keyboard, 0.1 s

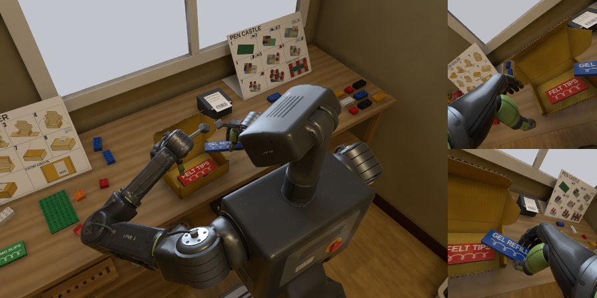R 23 947 905, -21 98 -1, -11 -2 99, 35, tips 16 19 125, 21 69 126, 4 69 126, -12 68 122, -28 66 110. L -167 893 762, 6 100 5, 65 0 -76, 78, tips 15 -1 124, 21 -93 125, 4 -93 125, -13 -94 121, -28 -95 107. Base. Camera 1082, 0 73 68, 100 0 0

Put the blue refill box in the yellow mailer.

R> a16 f5 s6 q4 x15 L> a13 r13 s13 l1
